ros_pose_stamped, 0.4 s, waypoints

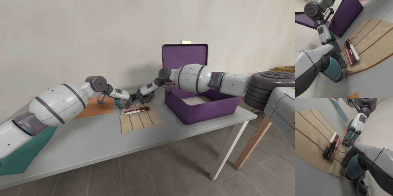R 947 -201 821, 35 3 -93, 9 99 7, 13, tips 22 42 152, 30 74 153, 6 78 154. L 917 -42 821, 36 -4 -93, -11 99 -8, 13, tips 22 -43 152, 30 -75 153, 6 -78 154. Base. Head -16 28. Camera 276 -25 1213, 85 -24 -46, -28 -96 0
right_pose: {position: {x: 0.9470, y: -0.2013, z: 0.8215}, orientation: {x: 0.051, y: 0.982, z: 0.026, w: 0.179}}
right_gripper: {position: 0.0132}
right_thumb: {thumb_x: 0.0216, thumb_y: 0.0422, thumb_z: 0.1522}
right_index: {index_x: 0.0296, index_y: 0.0739, index_z: 0.1532}
right_middle: {middle_x: 0.0056, middle_y: 0.0777, middle_z: 0.1544}
left_pose: {position: {x: 0.9167, y: -0.0424, z: 0.8213}, orientation: {x: -0.064, y: 0.981, z: -0.031, w: 0.180}}
left_gripper: {position: 0.0125}
left_thumb: {thumb_x: 0.0216, thumb_y: -0.0433, thumb_z: 0.1518}
left_index: {index_x: 0.0296, index_y: -0.0747, index_z: 0.1535}
left_middle: {middle_x: 0.0059, middle_y: -0.0777, middle_z: 0.1539}
base: {forward: 0.0000, left: 0.0000, turn_left: 0.000}
head: {pan: -0.281, tilt: 0.485}

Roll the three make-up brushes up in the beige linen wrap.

right_pose: {position: {x: 0.9482, y: -0.2021, z: 0.8165}, orientation: {x: 0.051, y: 0.982, z: 0.026, w: 0.178}}
right_gripper: {position: 0.0281}
right_thumb: {thumb_x: 0.0212, thumb_y: 0.0331, thumb_z: 0.1533}
right_index: {index_x: 0.0296, index_y: 0.0822, index_z: 0.1544}
right_middle: {middle_x: 0.0056, middle_y: 0.0817, middle_z: 0.1543}
left_pose: {position: {x: 0.9178, y: -0.0416, z: 0.8173}, orientation: {x: -0.064, y: 0.981, z: -0.031, w: 0.179}}
left_gripper: {position: 0.0280}
left_thumb: {thumb_x: 0.0210, thumb_y: -0.0324, thumb_z: 0.1539}
left_index: {index_x: 0.0295, index_y: -0.0825, index_z: 0.1549}
left_middle: {middle_x: 0.0058, middle_y: -0.0808, middle_z: 0.1549}
base: {forward: 0.0000, left: 0.0001, turn_left: 0.000}
